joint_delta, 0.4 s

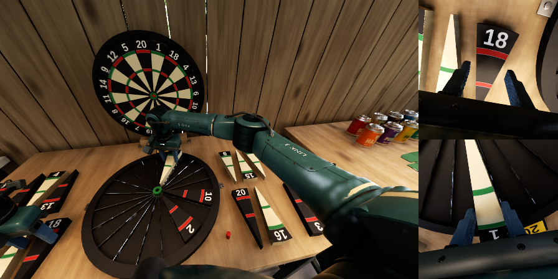R joints 84 4 -88 55 -100 87 -102, 580 -23 857, 7 -4 -100, 46 89 -1, 42. L joints 92 72 -103 111 -94 80 29, 403 350 842, 0 0 -100, -17 -99 0, 57. Torso joints 331. Base. Camera 112 -30 1275, 76 -28 -59, -34 -94 0

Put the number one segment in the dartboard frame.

R482494510471522499476515 L488496491495490481502480 T501 B500500500
